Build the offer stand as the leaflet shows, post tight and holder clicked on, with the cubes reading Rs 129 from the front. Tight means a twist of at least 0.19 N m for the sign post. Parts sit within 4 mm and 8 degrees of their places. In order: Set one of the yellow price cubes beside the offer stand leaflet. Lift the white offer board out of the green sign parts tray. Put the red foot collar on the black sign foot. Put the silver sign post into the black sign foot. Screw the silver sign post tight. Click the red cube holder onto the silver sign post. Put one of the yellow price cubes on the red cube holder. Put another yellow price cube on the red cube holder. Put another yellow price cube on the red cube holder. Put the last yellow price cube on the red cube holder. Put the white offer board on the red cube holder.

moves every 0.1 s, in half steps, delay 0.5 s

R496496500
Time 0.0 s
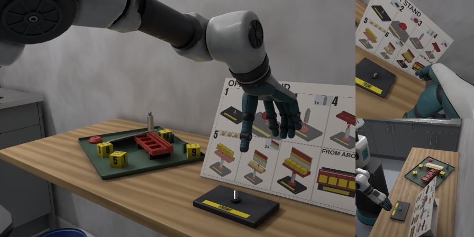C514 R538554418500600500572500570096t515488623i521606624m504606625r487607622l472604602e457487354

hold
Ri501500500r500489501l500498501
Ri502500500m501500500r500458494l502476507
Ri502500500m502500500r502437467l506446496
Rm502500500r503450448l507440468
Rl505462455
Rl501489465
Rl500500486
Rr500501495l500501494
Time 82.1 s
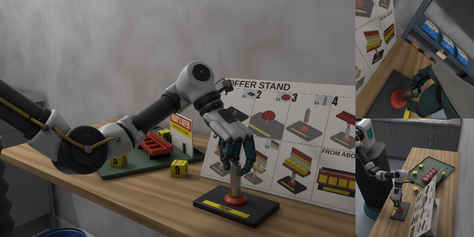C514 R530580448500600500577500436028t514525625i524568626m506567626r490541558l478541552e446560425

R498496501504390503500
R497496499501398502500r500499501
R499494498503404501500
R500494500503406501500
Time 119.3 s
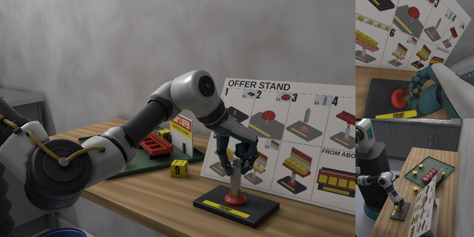C514 R530581448500600500595500531017t513530624i525561625m507562625r490542557l478541551e447557391

R497496499498518501500
R499496498500514500500t511523492m500488495r500501500
R497496499500514500500
R497496499500514500500
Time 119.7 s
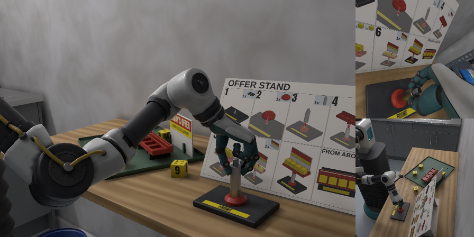C514 R530581448500600500600500508016t511530624i525561625m507563625r490542556l478541551e446561399

R498496501498512501500t512524492i497489496
R498496501500512500500
R498496501500514500500
R497496499500514500500t514524491
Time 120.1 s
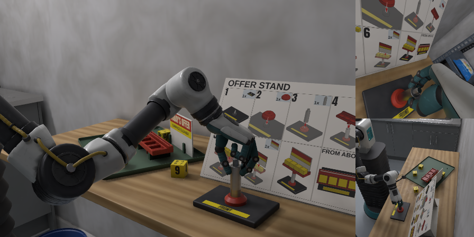C514 R530581448500600500600500494015t511531623i525561625m506561625r490543556l478541551e445562404

R498496501499514498500
R498496501499514498500
R498496501500514500500
R498496501500514500500t515524491i496488496
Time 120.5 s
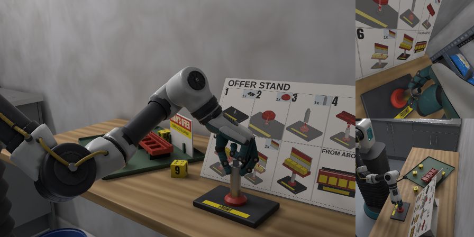C514 R530581448499600500599501486016t511531624i525561625m506562625r490543556l478541551e445563407

R498496501500514500500
R498496501500498500500
hold
hold
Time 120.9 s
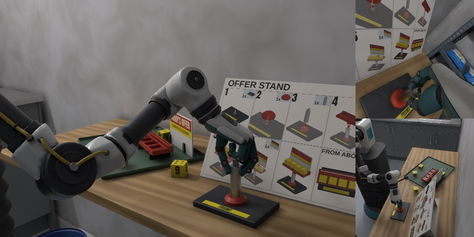C514 R530581448500600500597500478015t511531624i525561625m507562625r490543556l478541551e445563410

hold
hold
Rt512519494i498490496m499492496
Rt504506499i499497499m500497499
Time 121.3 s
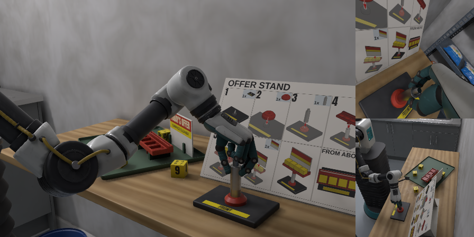C514 R530581448500600500596500472016t511531624i524561625m506562625r490543556l478541551e445563412

Rt500499500i500501500m500501500
Rt500497500i500503500m500503500
Rt501495500i500505500m500505500
Rt503490500i500511500m500511500r500498503l500499501
Rt504492500i499509500m500508500r500499503l500498505
Rt503496500i499505500r500498507l500499504
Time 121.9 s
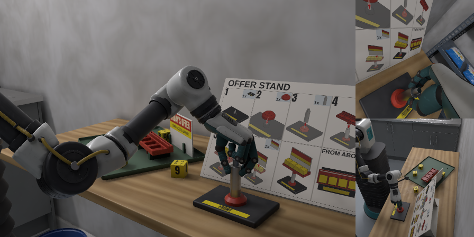C514 R530581448500600500597500475016t511530624i525561625m506562625r490543556l478541551e445563411

Rt502500500r500500504l500499503
Rr500500504l500500502
Rr500500502
Rr500500502l501500502
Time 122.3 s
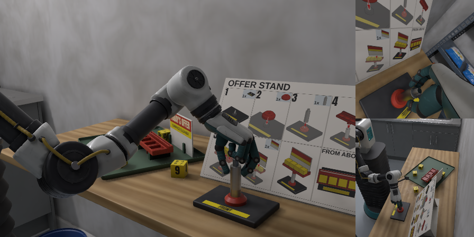C514 R530581448500600500597501475029t511524624i524568625m506568625r490543557l478541552e445563411

Rr500500502
R498496501r500499501l500500502
Rr500499501l500500502
hold
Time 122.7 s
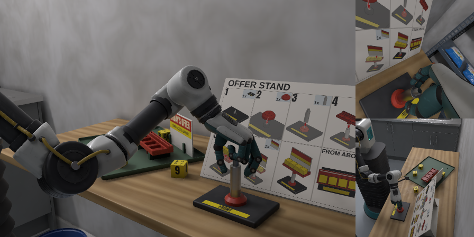C514 R530581448499600500597501475038t515520624i524573625m506573625r490541563l478540557e445563411

hold
R496490500t500488500i500513500m500513500
R496480502t500476500i500525500m500525500
R496466506t500477500m500523500
R497456512498498501500
R496454529496494502500m500504500
R495458545496492500500i500501500
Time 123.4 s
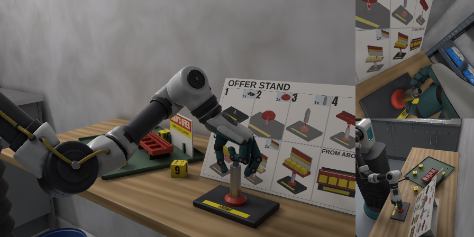C514 R530581448499600500597501475038t515520624i524573625m506573625r490540566l478539560e445563411

R494470556494490501500
R492480557494490501500
R492492544495492503500
R494496529496494502500
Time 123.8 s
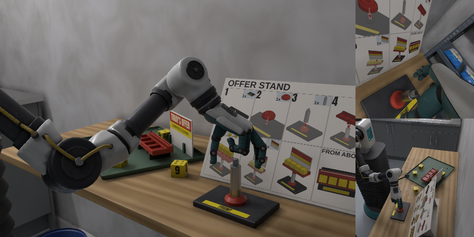C514 R530575449499600500597501475087t515496624i524597625m506598625r490540566l478539560e446562413

hold
R497496504
hold
hold
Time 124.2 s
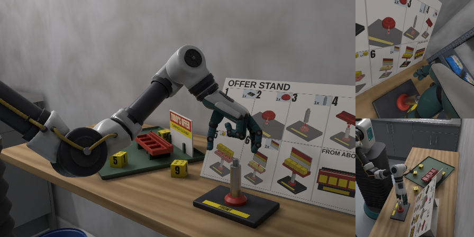C514 R529571459498600496598501482089t515495624i524598625m506599626r490540566l478539560e447560425

B500501500
B500508500
B500521500
B499536499
B499548499
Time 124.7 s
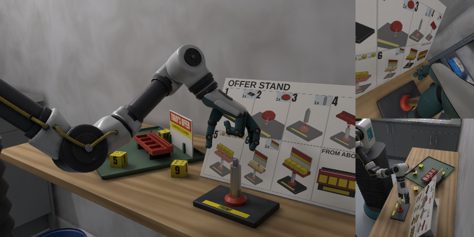C514 R529571462498600494599501483089t515495624i524598625m506599626r490540566l478539560e446559429

B499557499
B499560499
B499558499
B499553500
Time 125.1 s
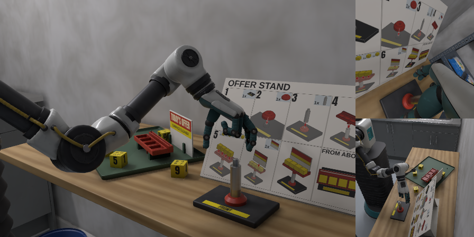C514 R526571464497600495599502483089t515495624i524598625m506599626r490540566l478539560e443559432

B499542500
B499528500
B499513500
R504500494502500499500
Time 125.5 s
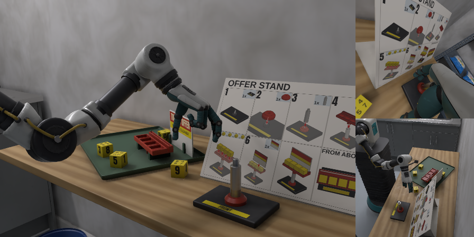C514 R507570480498600494599501483089t515495624i524598625m506599626r490540566l478539560e426559446

hold
R499498498
hold
hold
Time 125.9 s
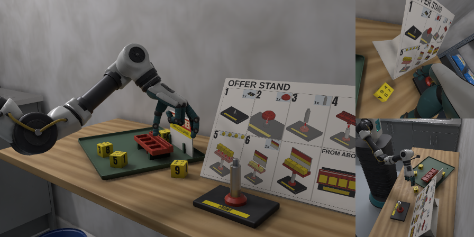C514 R495570490498600494599501483089t515495624i524598625m506599626r490540566l478539560e413559457

hold
hold
hold
hold
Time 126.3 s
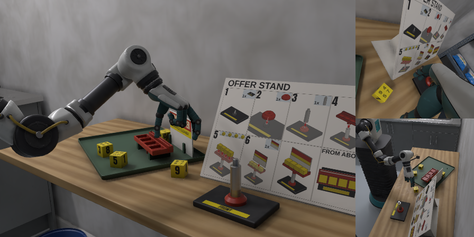C514 R496571489498600495599501483089t515495624i524598625m506599626r490540566l478539560e412559457

hold
R493498512497496499500
R486502527497492499500
R479508554493486499500
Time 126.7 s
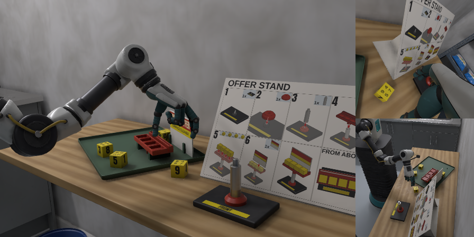C514 R495571490498600495599501483089t515495624i524598625m506599626r490540566l478539560e412559457

R471514578490480498500
R464520606486472498500
R458526620483468497500
R454526626482466495500
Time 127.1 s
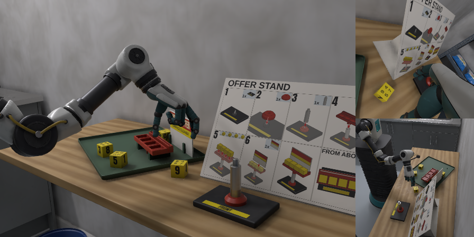C514 R495571491499600494599500484089t515495624i524598625m506599626r490540566l478539560e412559457

R452528627482464495500
R454526626483464497500
R456528625483464497500
R458524616485468496500
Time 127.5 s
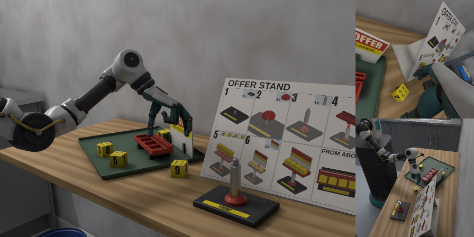C514 R490575506501599487600499499089t515495624i524598625m506599626r490540566l478539560e406560469

R462520598488472497500
R472512571490480498500
R483506544495488498500
R489502519
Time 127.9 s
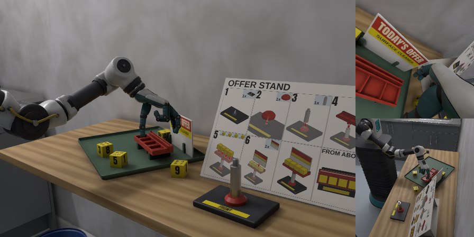C514 R482580530507597476598499522089t515495624i524598625m506599626r490540566l478539560e397556485

hold
R497498499
R497496499500500500500
hold
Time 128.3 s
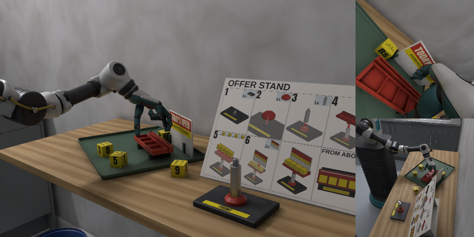C514 R476584547513594469592500538089t515495624i524598625m506599626r490540566l478539560e392549496

R497500499
R497506499
R497518499
R497528499500498500500
R497536499
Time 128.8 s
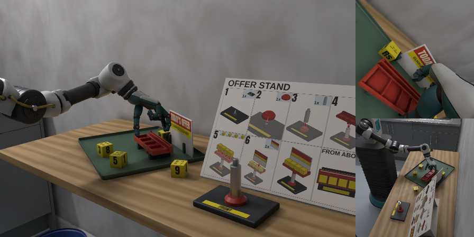C514 R476585549514594469592500539089t515495624i524598625m506599626r490540566l478539560e392548497

R496536502
R496528502500500500500
R496518500
R497508499
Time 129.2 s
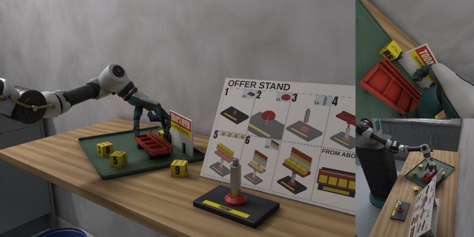C514 R476587549514594469592500539089t515495624i524598625m506599626r490540566l478539560e392548497

hold
hold
hold
Rt500506500i500495500m500495500
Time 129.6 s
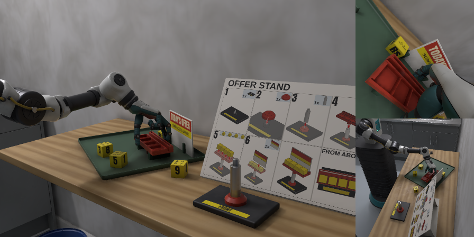C514 R476594549514594469592500540089t515495624i524598625m506599626r490540566l478539560e392549496

hold
Rt500506500i500495500m500495500
Rt500506500i500495500m500495500
Rt500506500i500495500m500495500
Rt500506500i500495500m500495500
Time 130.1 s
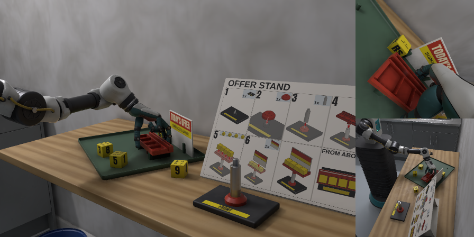C514 R476595549514594469592500540088t515495624i524598625m506598626r490540566l478539560e392549496

Rt500501500i500495500m500495500
Rt500502500i500499500m500499500
Rt501513500i500495500m500495499r500500499l500500499
Rt501526498i499490500m500490498r500500497l501500497
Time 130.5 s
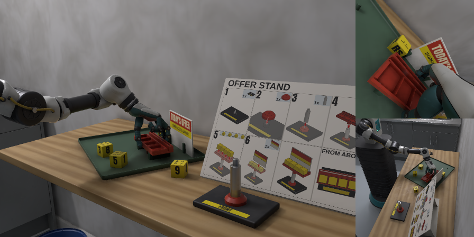C514 R476595549514594469592500540072t515503624i524590625m506591626r490540566l478539560e392549496

Rt502533496i499486500m500486498
Rt502531496i499485500r500500497l501500497
Rt502531496i499483499m500484498r500500497
R498490501l500500498
R497482499r500500497l500500498
R497462499
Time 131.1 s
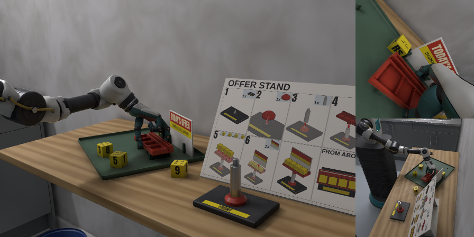C514 R476596549513594469592500540067t515506624i524588625m506588625r490540564l479539558e392549496

R498442496t502532495i499485499r500501497l500501498
R505426487500498500500
R516422468500496500500
R531432443500494500500i499484499r499501499l500501498
